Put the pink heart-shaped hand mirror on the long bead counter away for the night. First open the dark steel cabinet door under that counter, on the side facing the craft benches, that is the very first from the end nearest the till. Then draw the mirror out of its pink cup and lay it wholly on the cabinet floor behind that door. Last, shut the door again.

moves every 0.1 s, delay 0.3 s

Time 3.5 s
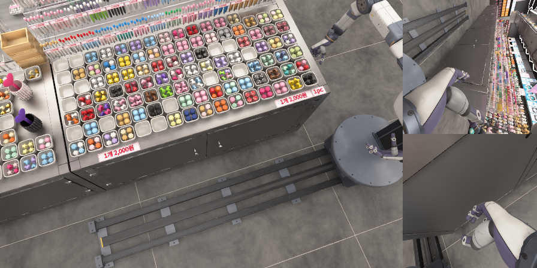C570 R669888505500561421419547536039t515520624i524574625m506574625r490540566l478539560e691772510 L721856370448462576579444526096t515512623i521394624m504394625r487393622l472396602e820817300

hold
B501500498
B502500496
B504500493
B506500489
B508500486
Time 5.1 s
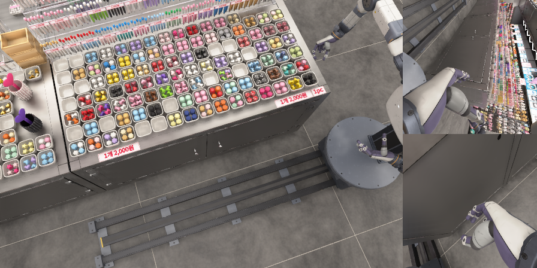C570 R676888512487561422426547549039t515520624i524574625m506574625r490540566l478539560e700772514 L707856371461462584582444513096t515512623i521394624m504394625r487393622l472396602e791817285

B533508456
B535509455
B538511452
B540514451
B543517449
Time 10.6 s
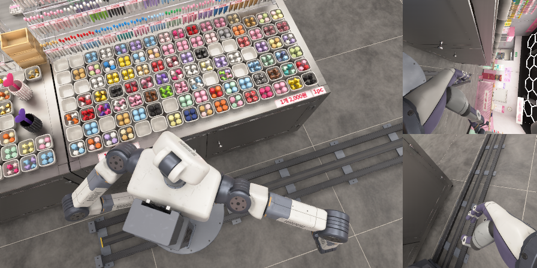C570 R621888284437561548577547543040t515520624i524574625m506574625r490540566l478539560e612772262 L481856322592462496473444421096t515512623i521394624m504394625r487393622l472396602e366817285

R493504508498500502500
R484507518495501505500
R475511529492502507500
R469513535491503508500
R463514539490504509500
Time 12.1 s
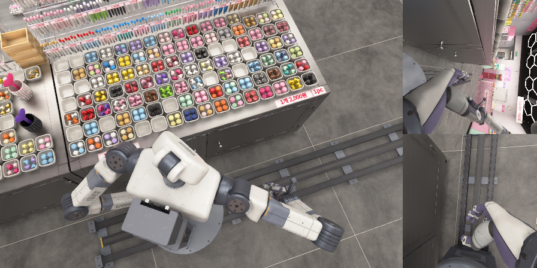C570 R580898324431556546565575507040t515520624i524574625m506574625r490540566l478539560e603789249 L481856322592462495473444421096t515512623i521394624m504394625r487393622l472396602e366817285

R450498539495517505500
R450497538494518506500e452561513
R452497538494518506500e454556523
R456499536493516507500
R460501533492514509500
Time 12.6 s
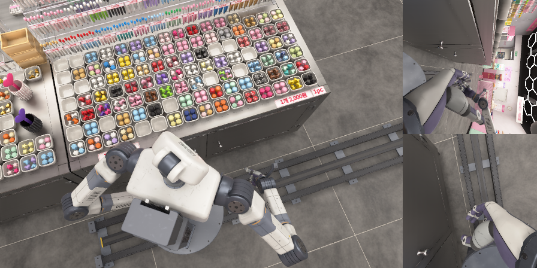C570 R559897342440555558559579486040t515520624i524574625m506574625r490540566l478539560e583817242 L481856322592462495473444421096t515512623i521394624m504394625r487393622l472396602e366817285

R466502530492512510500
R472503525492510510500
R478503520492508509500
R483504515493505508500
R490503511496503505500
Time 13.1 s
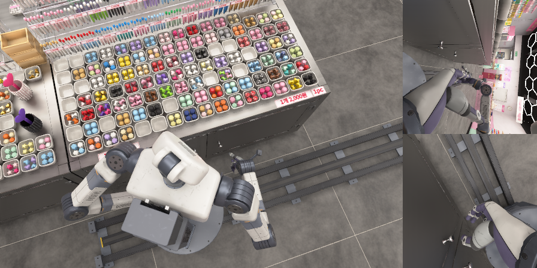C570 R537897361450556566539583460040t515520624i524574625m506574625r490540566l478539560e560843260 L481856322592462495473444421096t515512623i521394624m504394625r487393622l472396602e366817285

R496502505
R499500501499500501500e503499503
hold
R501500500500500500500
R500501500
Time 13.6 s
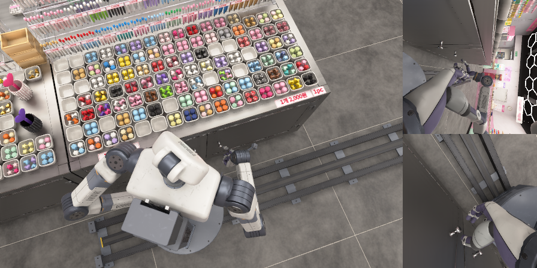C570 R531898367449556565528583451040t515520624i524574625m506574625r490540566l478539560e556847267 L481856322592462495473444421096t515512623i521394624m504394625r487393622l472396602e366817285

R498505504
R496509508
R494512512
R493512513
R492512513
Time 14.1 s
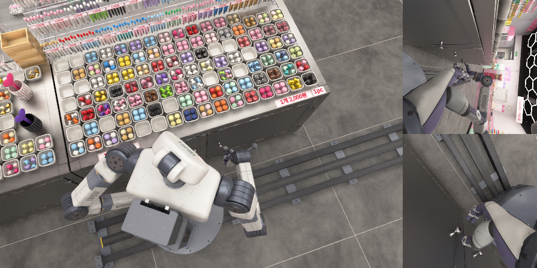C570 R530899368449556565528583451040t515520624i524574625m506574625r490540566l478539560e556847268 L481856322592462495473444421096t515512623i521394624m504394625r487393622l472396602e366817285

R492511512
R492509510
R494506507
R497503504
hold
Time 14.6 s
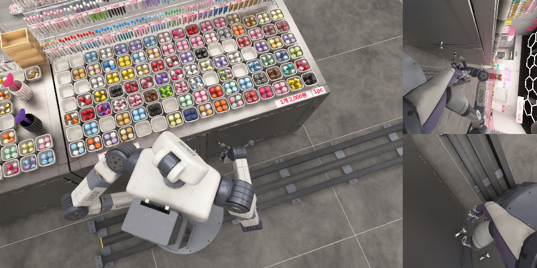C570 R526905374449556565528583451040t515520624i524574625m506574625r490540566l478539560e552850275 L481856322592462495473444421096t515512623i521394624m504394625r487393622l472396602e366817285

R500500500
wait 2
Rt500505500i500495500m500496500
hold
Ri500495500m500496500
Rt500504500i500495500m500496500
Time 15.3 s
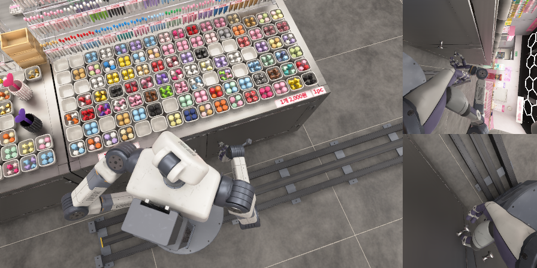C570 R525906376449556565528583451038t515521624i524573625m506574625r490540566l478539560e551850276 L481856322592462495473444421096t515512623i521394624m504394625r487393622l472396602e366817285

Ri500495500m500496500
Rt500503500i500495500m500496500
Rt500498500i500495500m500496500
Ri500495500m500496500
Ri500495500m500496500
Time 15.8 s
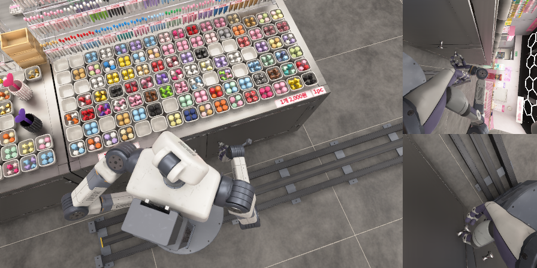C570 R525906376449556565528583451026t515526624i524565625m506567625r490540566l478539560e551850276 L481856322592462495473444421096t515512623i521394624m504394625r487393622l472396602e366817285

Ri500499500m500496500
Rm500496500
Ri500501499m500495500
Rt500507499i499495499m500498499r500500499
Rt501512498i499492498m500496498r500500498l500500498
Rt500507499i499495499m500498498r500500497
Rt500508499i499494499m500496499l501500498
R501500497t500508498i499494498m500496499r500501498l501501498
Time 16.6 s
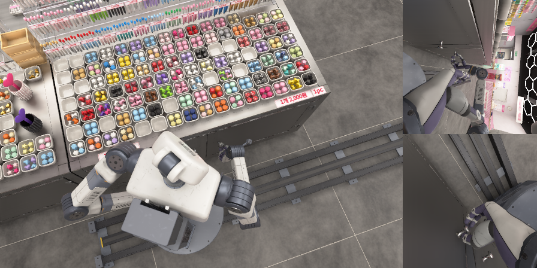C570 R525906376449556565528583451020t515526624i524560626m506560625r490540566l478539559e551850276 L481856322592462495473444421096t515512623i521394624m504394625r487393622l472396602e366817285

R504500490500498500500t501510498i499493498r500501498
R508500481500496500500t501513497i499491497m500495498r500501498l500501498
R514500470500493500500r500500498e521489475
R520502460500491499500t500506499i500499500m500499500r500500499e528483468
R526501454500489500500t500501500i500500501m500500501l500499500
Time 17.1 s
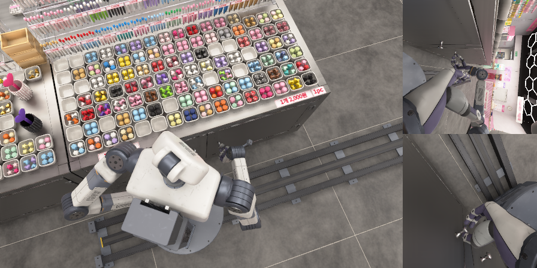C570 R527906372447556564529583452012t516529624i523554624m506556624r490541562l479540556e553849273 L481856322592462495473444421096t515512623i521394624m504394625r487393622l472396602e366817285

R526500456500489500500t499497502i501501502m500499502r500499505l500499504
R516500475t499499502i501499502
R505500492t499500502i500498501m500497501
Rt500503501m500496500
Ri500499499m500499500
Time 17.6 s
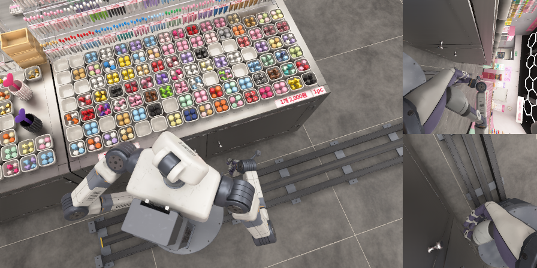C570 R537906353438556555536583457004t515535624i524553625m506554625r490540565l478539558e566840257 L481856322592462495473444421096t515512623i521394624m504394625r487393622l472396602e366817285

R499500502502501501500t500489500i501517500m500516500
R497500506504503503500t500483500i501520501m500520500
R495500509506506504500i500517500m500519500
R493500512508508505500i499511499
R492500513509509506500i499505499
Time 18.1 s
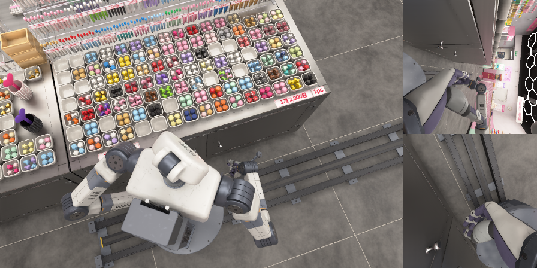C570 R536906354438553558534584459021t515528625i524563626m506564625r490540566l478539559e565840257 L481856322592462495473444421096t515512623i521394624m504394625r487393622l472396602e366817285

R492500514510509506500
R492500515510509506500
R492500514510510507500
R493500513509509506500
R494500512508507505500
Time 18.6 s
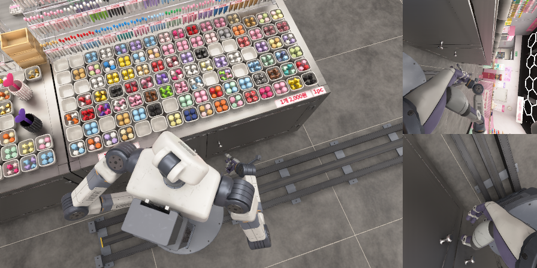C570 R533906362443537573520593468039t515520625i523573625m506574625r490540566l478539559e557842255 L481856322592462495473444421096t515512623i521394624m504394625r487393622l472396602e366817285

R495500510507506504500
R496500507505505503500
R497500504
R498500502501501501500
hold
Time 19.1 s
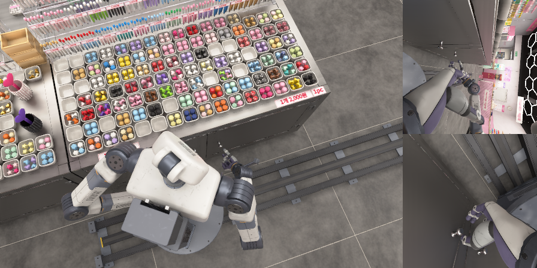C570 R530905367450523584509597479039t515520625i523573625m506574625r490540566l478539559e551844254 L481856322592462495473444421096t515512623i521394624m504394625r487393622l472396602e366817285

hold
R499501501
R495502507
R491504514
R489505519
R488505519
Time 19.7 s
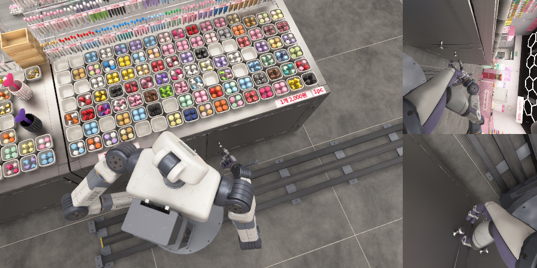C570 R529905368451521585507598480039t515520625i523573625m506574625r490540566l478539559e549845255 L481856322592462495473444421096t515512623i521394624m504394625r487393622l472396602e366817285

R490504516
R492503512
hold
R499501502
hold
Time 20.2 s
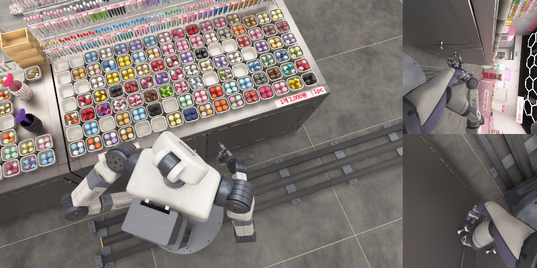C570 R524907377451521585507598480039t515520625i523573625m506574625r490540566l478539559e544849263 L481856322592462495473444421096t515512623i521394624m504394625r487393622l472396602e366817285

hold
hold
Rt500507500i500496500m500495500
hold
Rt500507500m500495500
Rt500506500i500496500m500495500
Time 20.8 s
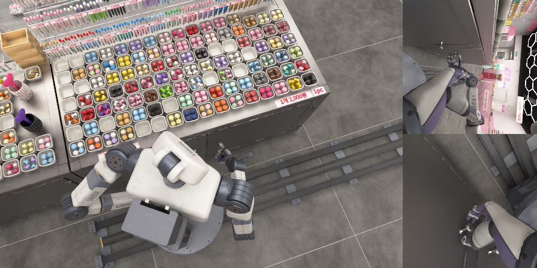C570 R524908378451521585507598480037t515521625i523573625m506573625r490540566l478539559e544849263 L481856322592462495473444421096t515512623i521394624m504394625r487393622l472396602e366817285

Rt500505500m500495500
Rt500502500i500496500m500495500
R500500500t500499499i500496500m500495500
Ri500496500m500495500
Ri500496500m500495500
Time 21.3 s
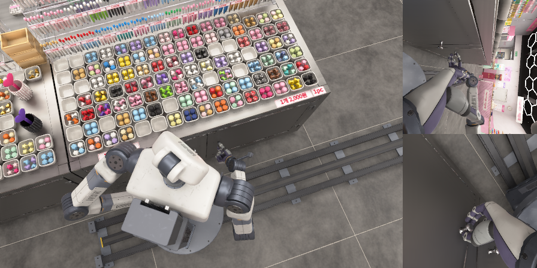C570 R524908378451521585507598480023t515529625i523567625m506565625r490540566l478539559e544849263 L481856322592462495473444421096t515512623i521394624m504394625r487393622l472396602e366817285

Ri500496500m500495500
Ri500496500m500495500
Ri500496500m500500499
Ri500496500m500501499
Ri500501500m500498499
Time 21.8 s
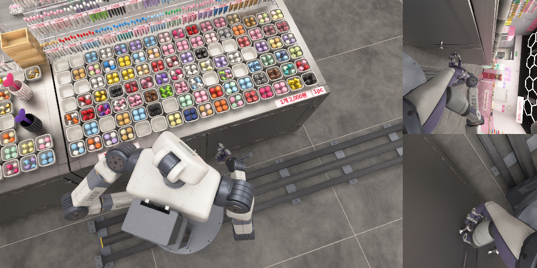C570 R524908378451521585507598480018t515527624i523561625m506559626r490540566l478539559e544849263 L481856322592462495473444421096t515512623i521394624m504394625r487393622l472396602e366817285

Rt501513497i499495498m500491497r500500498l501500499
Rt502524492i498489495m499486494r500500497l501500497
Rt502526491i498488495m499486493
Rt503527489i498486494m499485492r500500497
Rt504529488i497485494m500484491r500500497l501500498
Rt504530486i497483493m499483490l501500498
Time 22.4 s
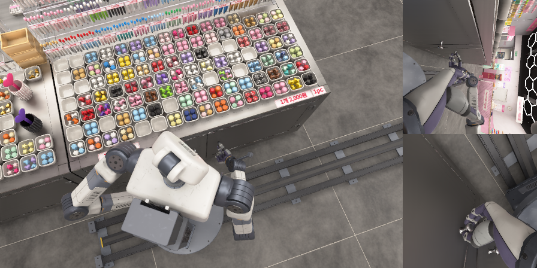C570 R523908378451521585507598480011t515531623i523558625m506556625r490540564l479539558e544849263 L481856322592462495473444421096t515512623i521394624m504394625r487393622l472396602e366817285

Rt505532484i496482492m501484490r500500497l500500498
Rt505530485m502488493l500500498
Rt504531485i495480491m500485492r500501497l500500498
Rl500501498
R505502492499499499500
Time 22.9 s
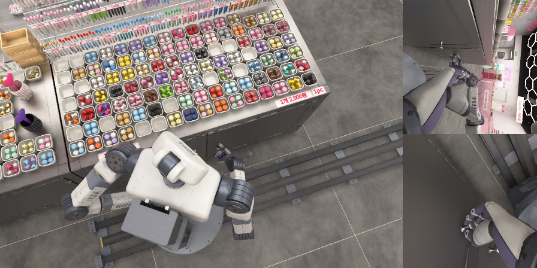C570 R523907379451520585507598481001t515538621i523556624m505551623r490540560l479539554e544849264 L481856322592462495473444421096t515512623i521394624m504394625r487393622l472396602e366817285

R508502487499498499500t505531484r499501498l500501499e514495492
R511503480499496500500
R513503475499495500500
R516503470499493499500m499485491r500502499l500501499
R520503465500491499500
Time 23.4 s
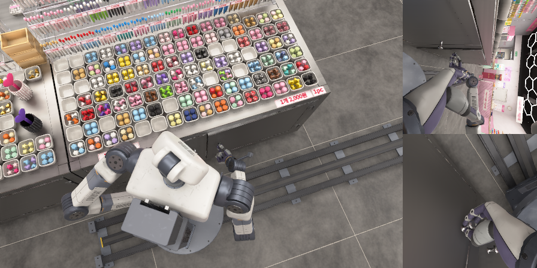C570 R524907376450521584508598481000t514538621i526553623m506550623r490541557l479541552e548847261 L481856322592462495473444421096t515512623i521394624m504394625r487393622l472396602e366817285

R525503458499490499500
R530502453498488499500
R535502450497486498500t508531484
R539502449497485497500
R543501449496485496500
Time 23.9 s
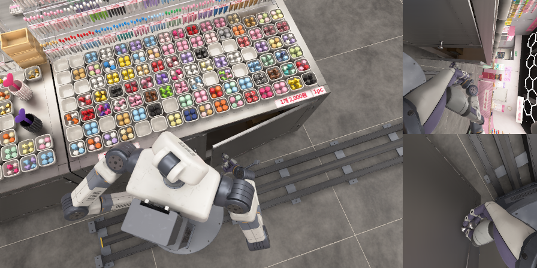C570 R532907359439521576511598481000t513538621i526552623m506549623r490543556l478542551e564837250 L481856322592462495473444421096t515512623i521394624m504394625r487393622l472396602e366817285

R546501451495484495500
R547501454494484494500
R549500456494483493500
R552499459494483492500t511531484
R554499461495483492500
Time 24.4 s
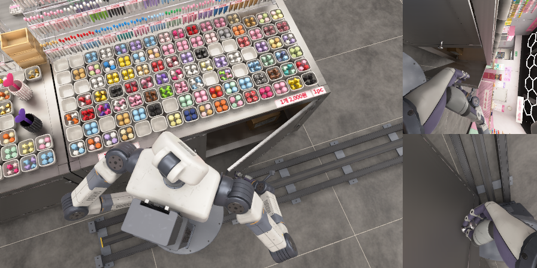C570 R551907333423529556521595479000t512538621i526552623m506549623r490543556l478542551e584818244 L481856322592462495473444421096t515512623i521394624m504394625r487393622l472396602e366817285

R555499464496484492500t513530484i493483491
R557498467496484492500
R559498470496484491500t514533483i493479490m498482490
R560497473497484491500
R559497476498485492500
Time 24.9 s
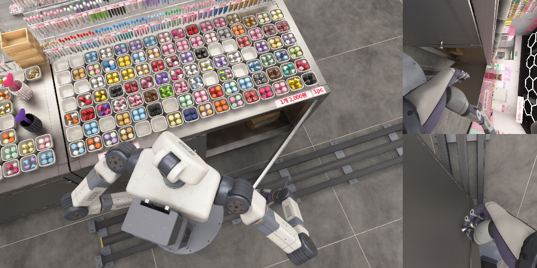C570 R575908311415543530538590480000t511540621i525552623m506549623r490543556l478542551e595804245 L481856322592462495473444421096t515512623i521394624m504394625r487393622l472396602e366817285

R558497479499486494500t516533482i494476487m498479487
R555497483499488495500
R552497486499489495500
R548496490499490496500
R545496492499491497500t518533481i494476487m498479486
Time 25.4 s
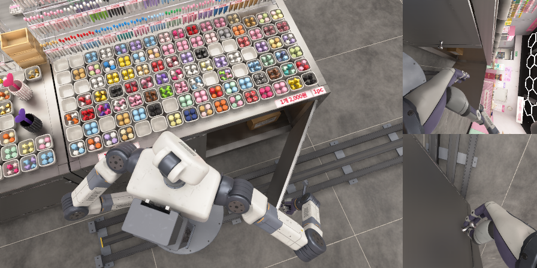C570 R600908297415552508551585488000t510541621i524553624m506550625r490543556l478542551e598801248 L481856322592462495473444421096t515512623i521394624m504394625r487393622l472396602e366817285

R540496494500492497500
R537496496500493497500
R533496497499494498500
R530494499499496498500
R525494500500496497500t519533481i493475487m498478486
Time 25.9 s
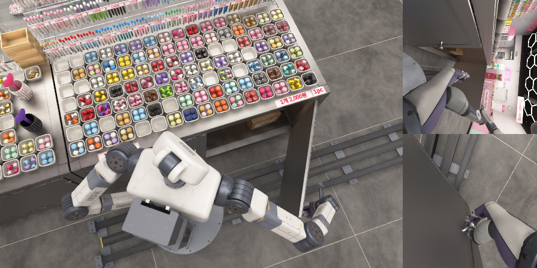C570 R624908290417555491555584498000t510541621i524552624m506550625r490543556l478542551e600808258 L481856322593462495473444421096t515512623i521394624m504394625r487393622l472396602e366817285

R520494501500497497500
hold
R507494502i492474485m498478485
hold
hold
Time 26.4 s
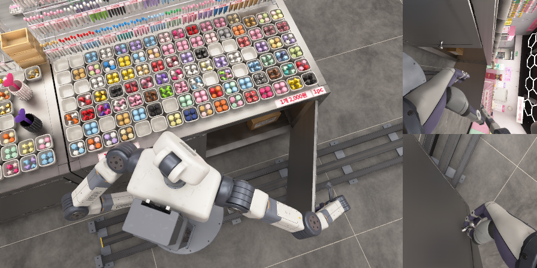C570 R635908288418554485555584502000t510541621i525553625m506550625r490543556l478542551e601812267 L481856322593462495473444421096t515512623i521394624m504394625r487393622l472396602e366817285

R500496500500500500500
hold
hold
hold
R500497500500500500500
hold
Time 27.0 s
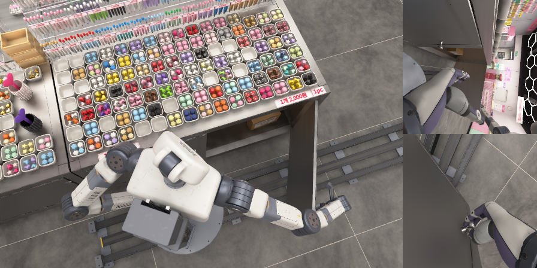C570 R635908288417553484553585503000t511541621i525552624m506549624r490543556l478542551e600813268 L481856322593462495473444421096t515512623i521394624m504394625r487393622l472396602e366817285

hold
Rm498479486
Rt519532480i493475486
R501499500t511517492i495487494m499489494
Rt500498499i500499500m499501501
Rt501496499i501501500m499504501
R501498500t501494499i501502499m499506500
Rt502488501i501509499m500516500r500499502l500499501
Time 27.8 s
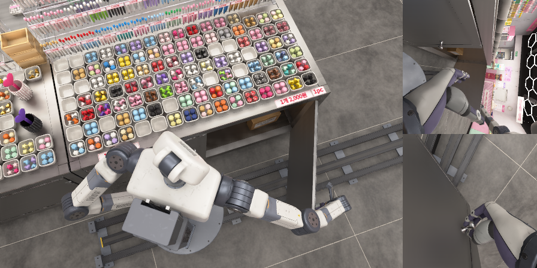C570 R634908288416552484552585504000t511540622i524554625m507549625r490543556l478542551e600814269 L481856322592462495473444421096t515512623i521394624m504394625r487393622l472396602e366817285

Rt504477502i500518499m500522499r500497503l500499503
Rt505475503i500520499m500520500r500498506l500499503
Rt505479502i498512500m500510500r500499504l501498506
Rt502496502i498503501r500500503l500500503
Rt499506501i498498501m501499500r500500502l500501503
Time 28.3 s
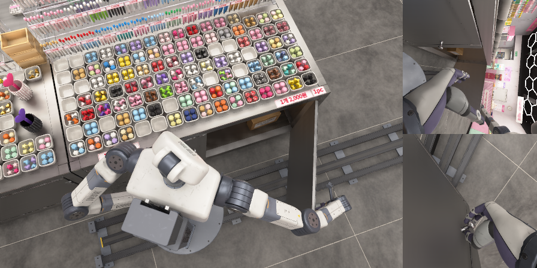C570 R635907288417553484553585503031t513523622i526568624m505569625r490541558l478541553e600813268 L481856322592462495473444421096t515512623i521394624m504394625r487393622l472396602e366817285

Rt498509501r500500502l500500502
Rr500500502l501499503
Rt500503500m500499500r500500502
Rr500500502
R506496501500501498500r500500502
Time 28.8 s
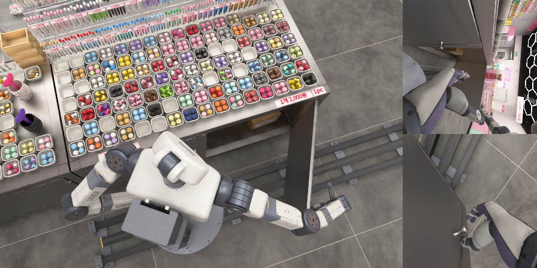C570 R634908288417553484553585503042t515518625i523574625m506575625r490540563l478540558e600813268 L481856322592462495473444421096t515512623i521394624m504394625r487393622l472396602e366817285

R516490503500501496500
R524479502500501497500
R525468498501501499500
R524458501502503499500
R522451513505504499500
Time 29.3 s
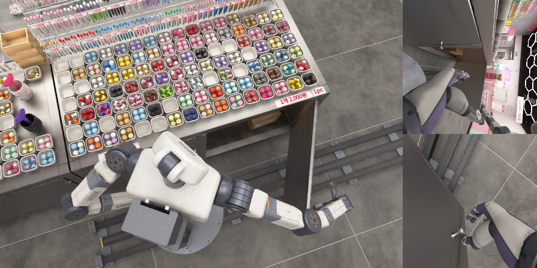C570 R638905289418556485556583502040t515520624i523574625m506574625r490540566l479539560e601812268 L481856322592462495473444421096t515512623i521394624m504394625r487393622l472396602e366817285

R520447526507505499500
R517446534507505500500
R513449538508505500500
R509450542508505499500
R503452542508504499500
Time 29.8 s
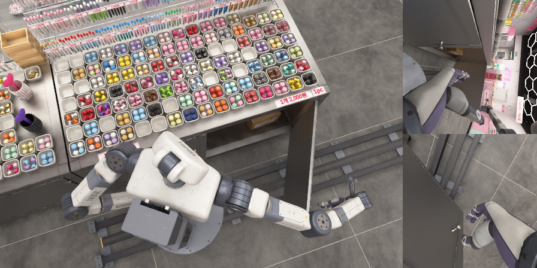C570 R650882295419558494558581505040t515520624i523574625m506574625r490540566l479539560e606801267 L481856322592462495473444421096t515512623i521394624m504394625r487393622l472396602e366817285

R499453545508504499500e506477498
R494455547508503500500
R490458548507502500500
R485460549507502499500
R481463549507502499500
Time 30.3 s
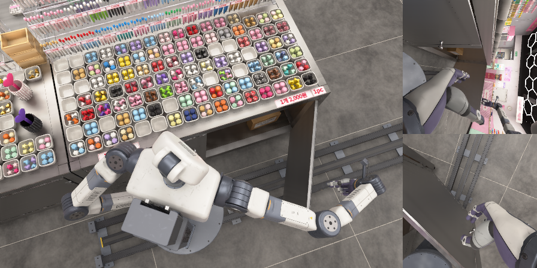C570 R652855320420559509560579512040t515520624i523574625m506574625r490540566l479539560e610788266 L481856322592462495473444421096t515512623i521394624m504394625r487393622l472396602e366817285

R476465550507501500500
R473469551506501500500
R470472550505501500500
R468473549504501500500
R465474549504500500500
